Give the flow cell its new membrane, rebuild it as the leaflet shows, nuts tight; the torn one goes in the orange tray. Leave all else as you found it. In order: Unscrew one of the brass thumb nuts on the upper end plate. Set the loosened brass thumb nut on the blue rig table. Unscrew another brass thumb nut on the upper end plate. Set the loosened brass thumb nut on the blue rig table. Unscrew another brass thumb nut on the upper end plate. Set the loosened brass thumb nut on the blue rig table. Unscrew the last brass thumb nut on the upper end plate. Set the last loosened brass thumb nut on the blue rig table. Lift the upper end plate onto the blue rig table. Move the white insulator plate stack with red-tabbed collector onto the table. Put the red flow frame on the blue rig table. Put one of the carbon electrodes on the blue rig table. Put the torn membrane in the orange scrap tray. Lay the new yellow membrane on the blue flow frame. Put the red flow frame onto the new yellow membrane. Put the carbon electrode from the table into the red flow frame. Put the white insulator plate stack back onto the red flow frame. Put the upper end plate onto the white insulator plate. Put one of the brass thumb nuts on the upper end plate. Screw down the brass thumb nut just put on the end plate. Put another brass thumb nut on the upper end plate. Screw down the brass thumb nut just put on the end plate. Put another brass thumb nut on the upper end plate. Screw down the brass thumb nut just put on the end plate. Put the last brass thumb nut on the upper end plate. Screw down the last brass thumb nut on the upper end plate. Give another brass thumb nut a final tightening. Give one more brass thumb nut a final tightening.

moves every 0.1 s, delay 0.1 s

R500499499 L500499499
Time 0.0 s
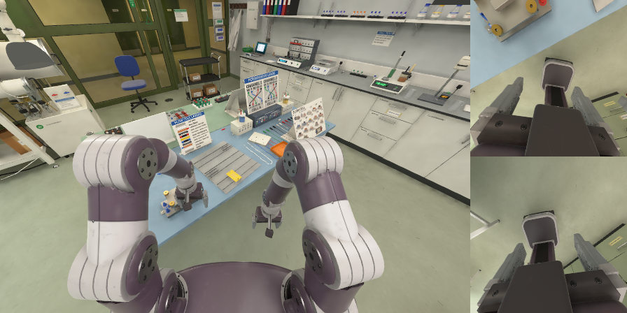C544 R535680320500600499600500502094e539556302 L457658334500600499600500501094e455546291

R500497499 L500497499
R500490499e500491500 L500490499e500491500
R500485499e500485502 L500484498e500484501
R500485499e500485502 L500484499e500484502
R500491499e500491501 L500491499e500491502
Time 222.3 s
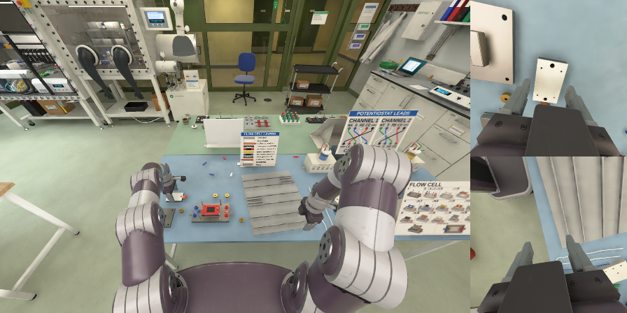C544 R578678324500600500498500600065e566557296 L408711379500600500499500600068e426609328

L500515499
L500507499
hold
L501499499
hold
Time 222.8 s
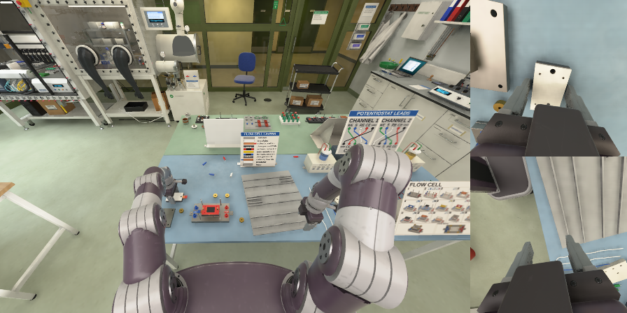C544 R578678324500600500498500600065e566557296 L408717379500600500499500600068e426615328

hold
hold
L500499499500500500482
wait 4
L500499499500500500494
hold
hold
L500493499
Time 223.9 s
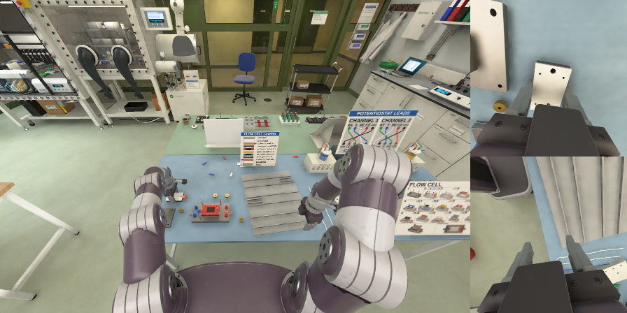C544 R578678324500600500498500600065e566557296 L408717379500600500499500600055e426616328

L500486499
L501481499
L503478498
L510472494
L520468490
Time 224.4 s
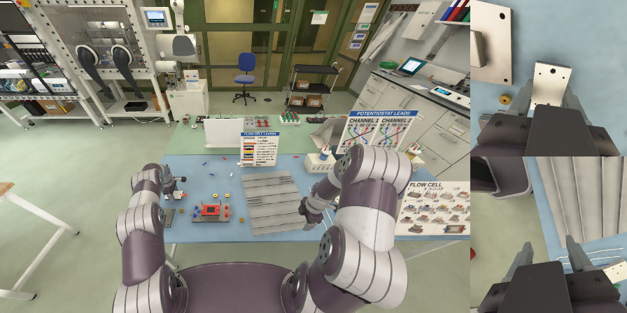C544 R578678324500600500498500600065e566557296 L409710379500600500499500600055e427609327

L530470487500500500500
L539473483
L542477481
L542479481
L543483481
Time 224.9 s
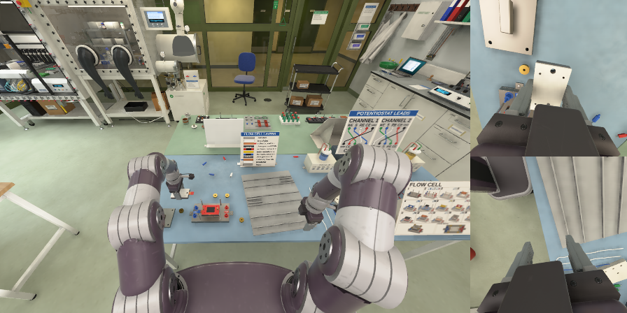C544 R578678324500600500498500600065e566557296 L425696372499600501499499600055e437588324

L544487480
L545491480
L545495480
L546497479
L544499480
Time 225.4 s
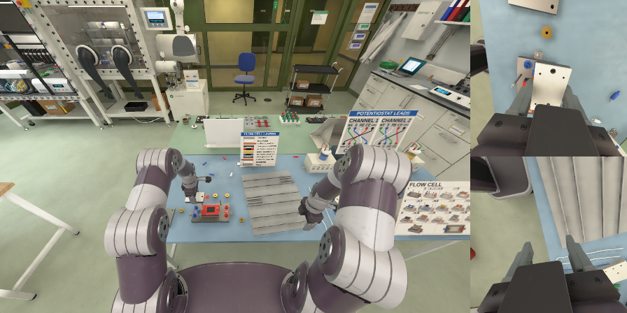C544 R578678324500600500498500600065e566557296 L449690361499600500499500600055e451577318

L538506482
L529513487
L516517492
L505516498
L500509499
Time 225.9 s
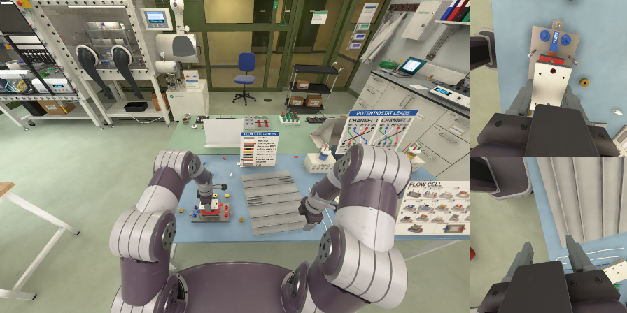C544 R578678325500600500498500600065e566557296 L467695354499600500499500600055e461578318

L499502499
hold
hold
hold
L500500498
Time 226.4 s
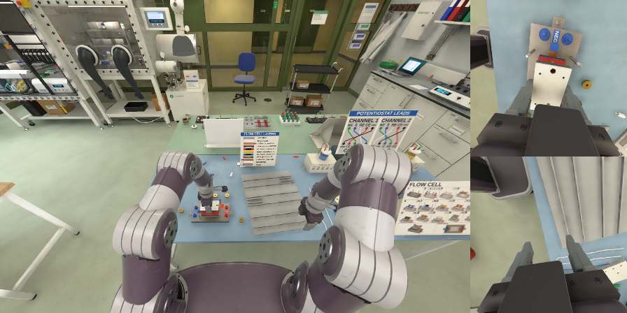C544 R578678324500600500498500600065e566557296 L467698354500600500499500600055e462580319

L500502498
L500503498
L499503499
L499503499
L500502499
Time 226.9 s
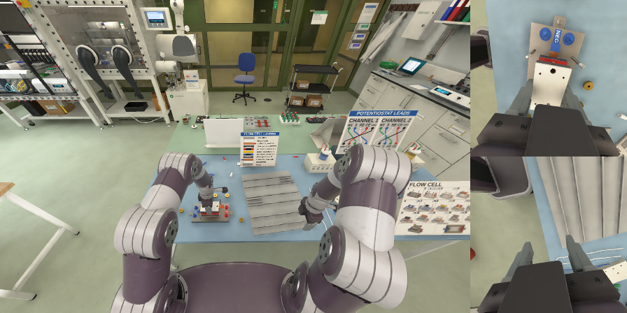C544 R578678324500600500498500600065e566557296 L467700353500600500499500600055e462581319

L500502499
L500503499
L499504499
L499503499
L499503500
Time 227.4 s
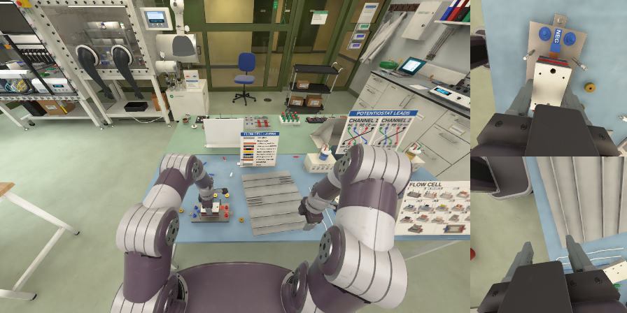C544 R578678324500600500498500600065e566557296 L467702353500600500499500600055e462583320

L499503500
L500503499
L500503499
L499498499
hold
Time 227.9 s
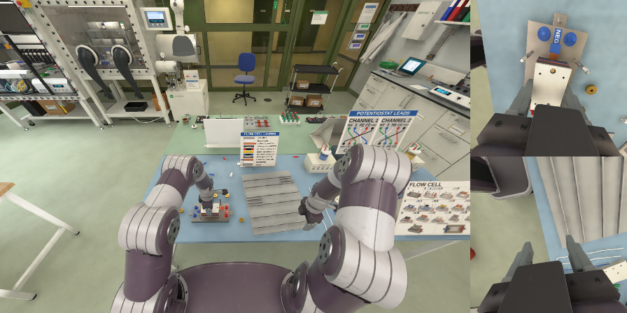C544 R578678324500600500498500600065e566557296 L467704354500600500499500600055e462585321

hold
hold
L500498499
hold
L500499499500500500510
L500499499500500500508
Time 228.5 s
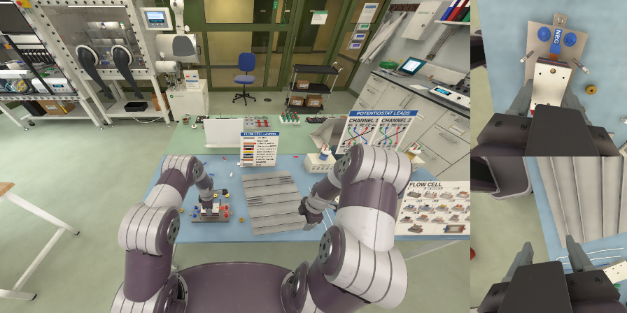C544 R578678324500600500498500600065e566557296 L467704353500600500499500600055e462585321

hold
hold
hold
hold
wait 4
L499491499
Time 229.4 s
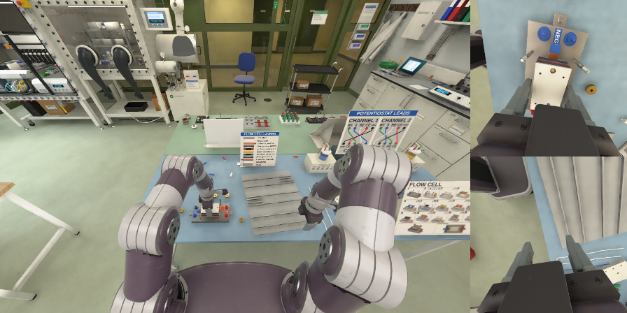C544 R578678324500600500498500600065e566557296 L467704354500600500499500600063e462585321

L499482499
L500477498500500499500
L497477498500500499497
L484479497500500500500
L468482496
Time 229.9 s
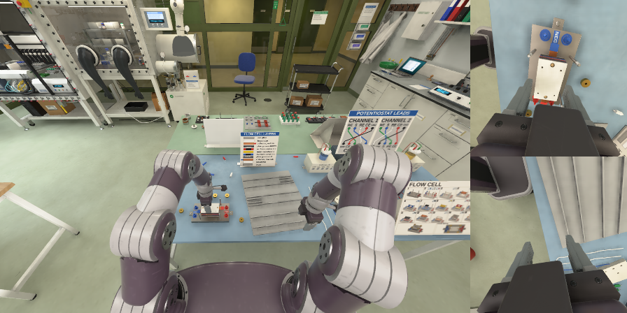C544 R578678325500600500498500600065e566557297 L466694353500600500500500600060e461578318

L456490495
L449498495500500500494
L446505494
L445508494500500501497
L447511494
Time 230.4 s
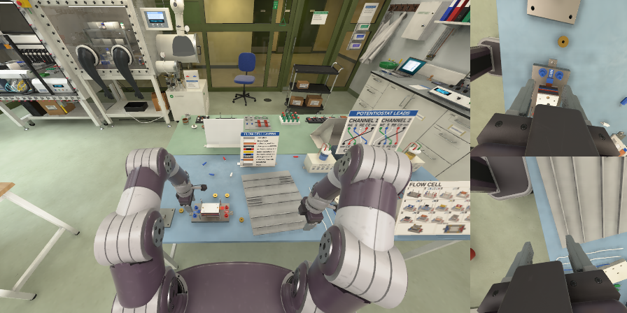C544 R578678325500600500498500600065e566557297 L441692351501600500499500600051e446574315

L448515493500500501497
L449517494
L449517494500500501497
L449517494
L452517494
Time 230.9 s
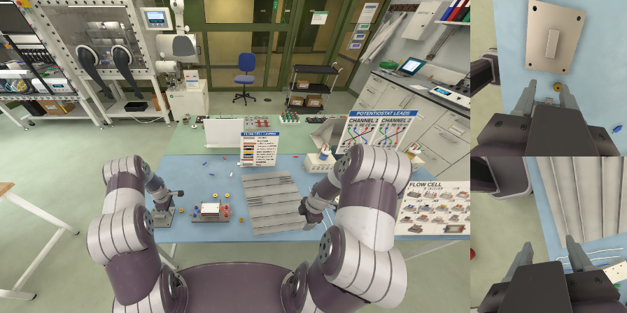C544 R578678325500600500498500600065e566557296 L413701348501600500500500600045e428582315

L460518495
L472517496
L486510498
L496502499
hold
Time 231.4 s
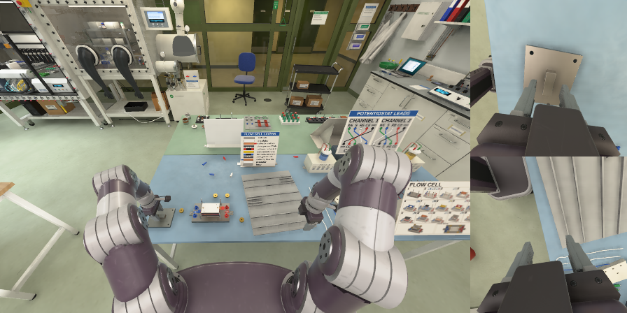C544 R578677325500600500498500600065e566557296 L397709347501600500500500600045e416592314

hold
hold
hold
L500506499
L501512499
L501513499
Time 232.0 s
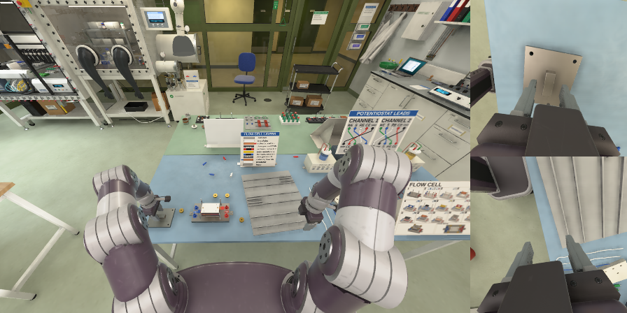C544 R578678325500600500498500600065e566557297 L397710347501600500500500600045e416593315

L500510499
L500505499500500501500
hold
L501499499
hold
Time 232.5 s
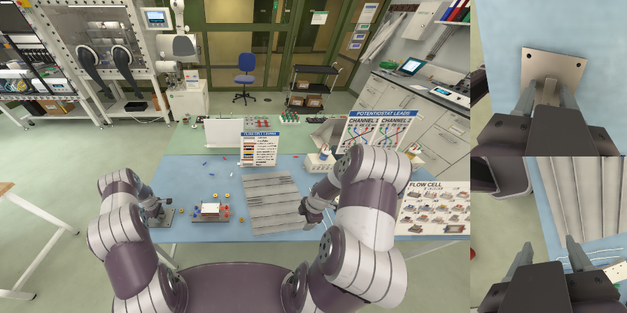C544 R578678324500600500498500600065e566557296 L397714347500600500500500600045e416597316

hold
hold
L500499500500499500466
hold
hold
hold
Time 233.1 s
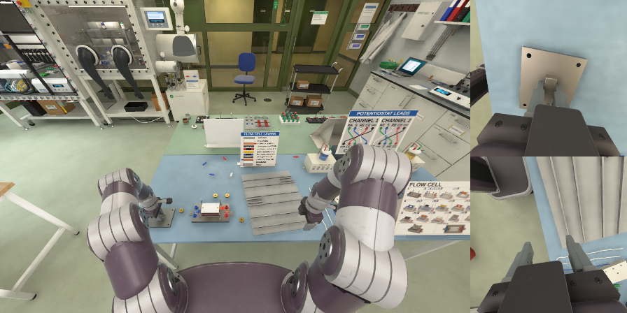C544 R578678325500600500498500600065e566557296 L397714347500600500499500600019e416597316

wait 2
L501493499
L501486499
L500480500
L502476499
L511472500
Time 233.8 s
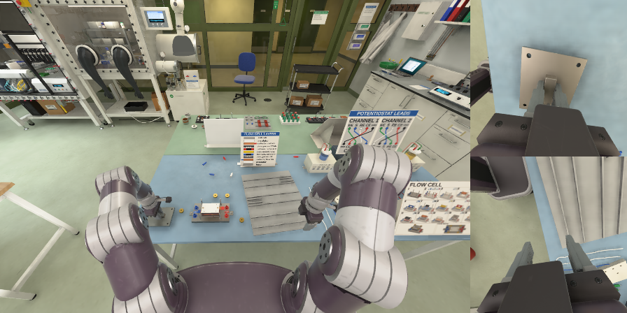C544 R578677324500600500498500600065e566557296 L397710347500600500499500600019e417593315

L522468501
L533471502
L541475504500501499500
L544478504
L545479503
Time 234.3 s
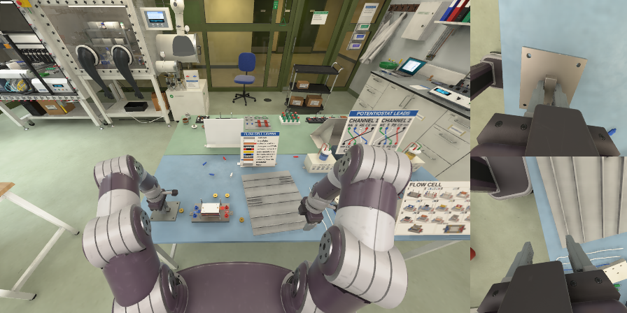C544 R578678324500600500498500600065e566557296 L411696348500600500499500600019e426579313

L546482503
L547484504
L547488504
L548492504
L549494504
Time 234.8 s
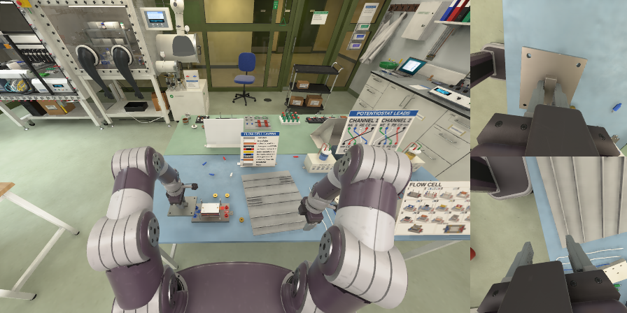C544 R578678324500600500498500600065e566557296 L435688350500600500499500600019e442571313

L549495504
L547496504
L545497504
L534504502
L521510501
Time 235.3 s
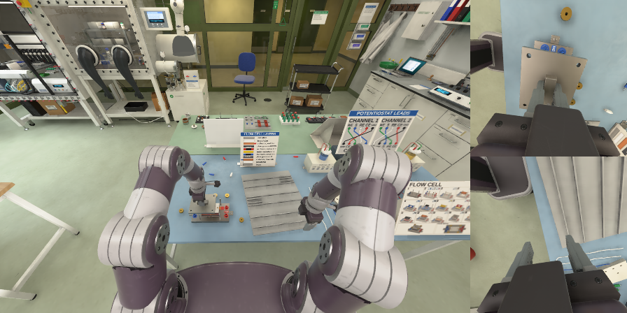C544 R578678324500600500498500600065e566557296 L461686353499600500499500600019e458571313

L510507500
hold
hold
L499498499
hold
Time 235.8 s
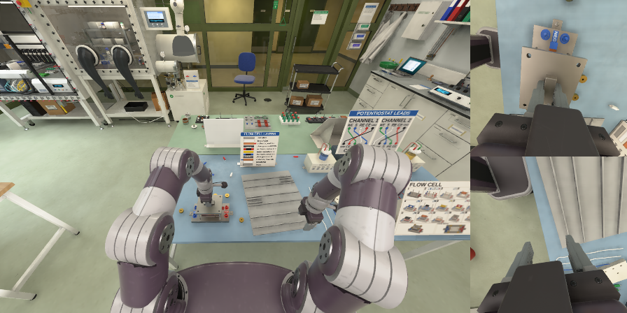C544 R578678324500600500498500600065e566557296 L467689353500600500499500600019e461573315

L499499499
L499501499
L499502499
L499502499
L499502499
